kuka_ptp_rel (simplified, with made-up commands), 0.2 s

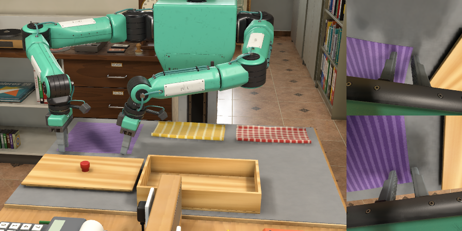R joints 90 57 -101 91 -90 79 -57, 619 -391 27, -1 0 -100, 100 2 -1, 27. L joints 82 -3 -91 67 88 -72 -20, 614 -184 29, 0 -26 -97, 100 2 0, 27. Torso joints 539. Base. Camera 2014 151 711, -92 -12 -37, -12 99 0

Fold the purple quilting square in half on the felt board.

R: PTP_REL {A1 -0.07, A2 1.13, A3 -0.01, A4 1.82, A5 -0.41, A6 -0.17, A7 0.72}
R: GRIP(11.9)
L: PTP_REL {A1 -0.06, A2 0.53, A3 -0.24, A4 2.05, A5 -0.68, A6 0.23, A7 1.56}
L: GRIP(13.3)
